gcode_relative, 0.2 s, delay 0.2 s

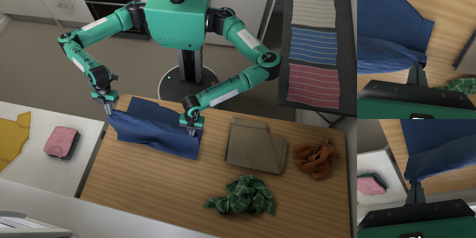R 674 -217 1027, 37 0 -93, -1 100 0, 2. L 665 193 923, 20 0 -98, 1 100 0, 3. Base. Camera 1078 324 1984, -40 -18 -90, -23 97 -9

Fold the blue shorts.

T1 G91 G1 X0.0 Y0.0 Z0.0 A0.0 B0.0 C0.0 S0.0
T2 G91 G1 X0.0 Y0.0 Z0.0 A0.0 B0.0 C0.0 S0.0
M100 (base) -0.3 0.0 0.0
